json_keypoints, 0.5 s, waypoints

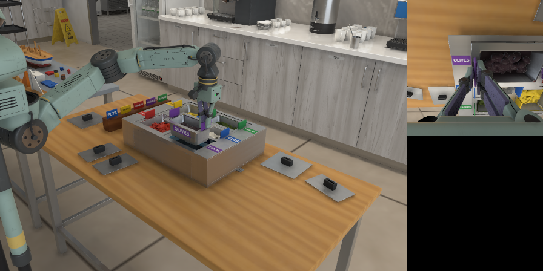R 754 -264 211, 1 2 -100, -1 100 2, 5. Base. Camera -127 -1065 750, 66 61 -44, 68 -73 2
{"arm": {"points": [752.8, -267.3, 331.1, 753.7, -276.7, 210.9, 753.4, -252.1, 211.5]}, "base": [0.0, 0.0, 0.000]}

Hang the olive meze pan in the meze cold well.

{"arm": {"points": [750.6, -268.5, 294.5, 753.7, -275.0, 174.3, 753.5, -255.0, 174.9]}}
